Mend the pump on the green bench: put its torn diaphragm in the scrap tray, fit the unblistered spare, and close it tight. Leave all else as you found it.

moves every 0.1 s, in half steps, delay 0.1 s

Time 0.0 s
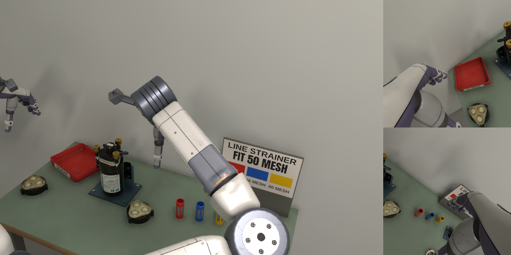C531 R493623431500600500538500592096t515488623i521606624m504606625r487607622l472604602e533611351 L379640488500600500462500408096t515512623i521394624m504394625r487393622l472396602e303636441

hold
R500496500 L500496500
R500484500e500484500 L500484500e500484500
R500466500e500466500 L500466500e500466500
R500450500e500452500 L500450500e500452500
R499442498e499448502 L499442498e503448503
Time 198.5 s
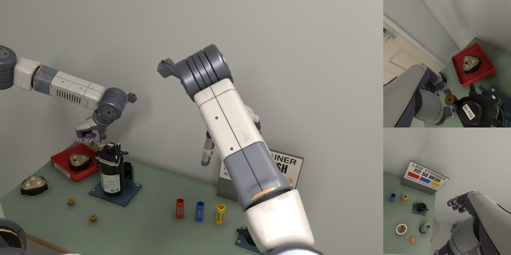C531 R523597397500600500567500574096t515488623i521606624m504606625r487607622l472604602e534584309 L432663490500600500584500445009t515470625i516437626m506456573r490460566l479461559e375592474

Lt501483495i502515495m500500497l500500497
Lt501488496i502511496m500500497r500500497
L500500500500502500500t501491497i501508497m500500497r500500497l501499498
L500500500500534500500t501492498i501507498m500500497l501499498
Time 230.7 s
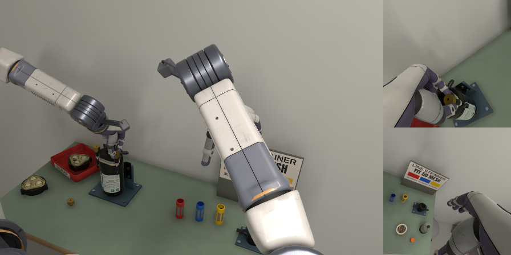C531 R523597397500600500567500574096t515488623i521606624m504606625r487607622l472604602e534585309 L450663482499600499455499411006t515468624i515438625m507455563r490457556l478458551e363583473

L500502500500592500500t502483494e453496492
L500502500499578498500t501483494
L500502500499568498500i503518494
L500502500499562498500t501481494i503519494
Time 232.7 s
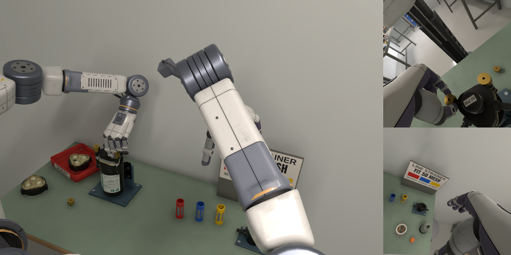C531 R523597397500600500567500574096t515488623i521606624m504606625r487607622l472604602e534585309 L450663482501600499545501590008t517469624i516438625m507455563r490457556l478458551e393600471

L499492498501404502500e424500520
L497492502501378502500i500499500e393496523
L498492501500372500500e378492519
L498492501500370500500i500501500e371488509
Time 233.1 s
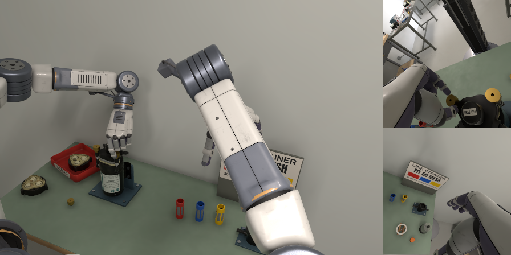C531 R523597397500600500567500574096t515488623i521606624m504606625r487607622l472604602e534585309 L450662482500600500496500600012t515472624i515435625m507455563r490457556l478458551e382600473

L500494500500372500500t500501500i500500501m500501502r500501502l500501501e378482502
L500496500502378499500
L500498500500386497500i500499500m500500503r500501504l500501504e409470489
L500498500500400497500m499500507r500501503l500501503
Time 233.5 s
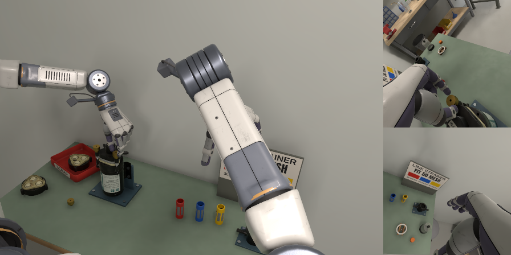C531 R523597397500600500567500574096t515488623i521606624m504606625r487607622l472604602e534584309 L450661482499600500422499563012t515472624i515435626m507456564r490458557l478459552e359597474

L502498499500418497500i500499500l501502505e460458489
L502498499502430499500m500500503r500503504l501501504
L500500500500434500500m500500502l501501504e491450491
L500500500500436500500m500500502r500501503l500500502e494472495
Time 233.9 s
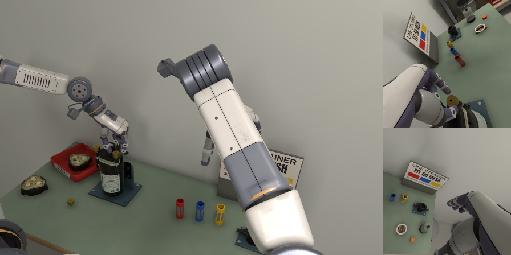C531 R523597397500600500567500574096t515488623i521606624m504606625r487607622l472604602e534585309 L450661482500600500400500508013t515473624i515433625m506457570r490460561l479461557e350589472

L500500500500436500500e494500499
L500500500500436500500m500500502r500499501l500500501e492528503
L500500503500434500500m500500502r500499501
L500500503502424499500r500499501
